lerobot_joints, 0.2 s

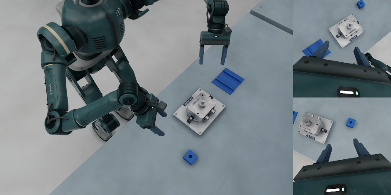R joints 69 37 -46 100 -114 90 16, 561 -150 152, 47 31 -83, 55 -84 0, 69. L joints 98 57 -80 100 -81 70 -3, 533 200 184, 39 -43 -82, -74 -67 0, 80. Torso joints 327. Base. Camera 774 -471 928, -36 40 -84, 73 68 1
{"right_j1.pos": 69.3, "right_j2.pos": 37.4, "right_j3.pos": -45.9, "right_j4.pos": 100.5, "right_j5.pos": -113.7, "right_j6.pos": 90.0, "right_j7.pos": 16.3, "right_grip.pos": 63, "left_j1.pos": 98.1, "left_j2.pos": 56.8, "left_j3.pos": -80.2, "left_j4.pos": 100.1, "left_j5.pos": -80.5, "left_j6.pos": 70.3, "left_j7.pos": -3.0, "left_grip.pos": 72, "t1.pos": 327.3, "forward.pos": 0.0, "left.pos": 0.0, "turn_left.pos": 0.0}

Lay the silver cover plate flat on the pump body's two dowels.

{"done": true}
